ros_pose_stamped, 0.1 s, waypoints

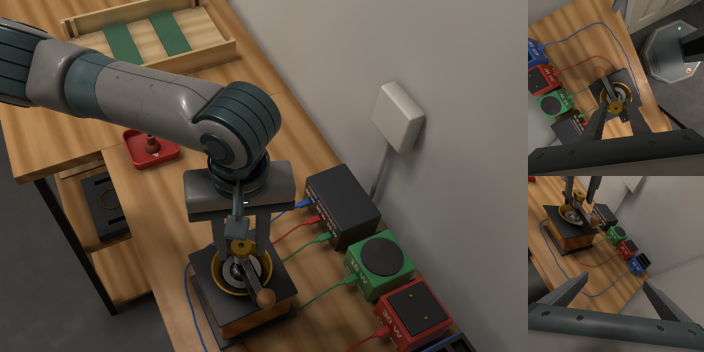R 579 -232 164, 71 31 -63, 65 -64 42, 128. L 614 21 184, 0 0 -100, -98 21 0, 43. Camera 503 -313 831, 23 55 -80, 93 -36 2
right_pose: {position: {x: 0.5790, y: -0.2319, z: 0.1642}, orientation: {x: 0.797, y: 0.425, z: 0.427, w: 0.033}}
right_gripper: {position: 0.1280}
left_pose: {position: {x: 0.6135, y: 0.0205, z: 0.1843}, orientation: {x: -0.628, y: 0.778, z: 0.000, w: 0.002}}
left_gripper: {position: 0.0428}

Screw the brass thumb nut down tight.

right_pose: {position: {x: 0.5792, y: -0.2314, z: 0.1642}, orientation: {x: 0.797, y: 0.426, z: 0.427, w: 0.034}}
left_pose: {position: {x: 0.6136, y: 0.0217, z: 0.1841}, orientation: {x: -0.627, y: 0.779, z: 0.000, w: 0.003}}
left_gripper: {position: 0.0000}
